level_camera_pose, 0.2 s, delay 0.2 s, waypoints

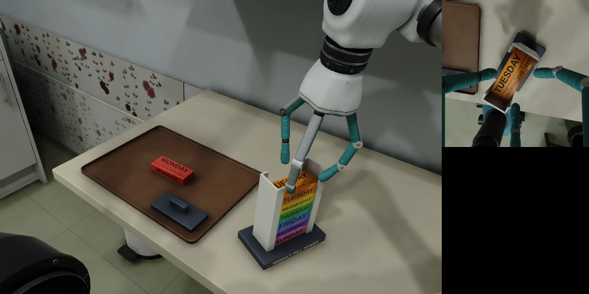R 146 362 455, -8 99 11, 49 13 -86, 64, tips 0 -39 200, 33 19 199, -33 19 199. Camera 1337, 2 57 82, 100 -4 0
R537591364492599511549513414064t500500500i500500500m500500500

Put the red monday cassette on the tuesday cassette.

R524582373506594535535531411076t500494500i506503500m494503500
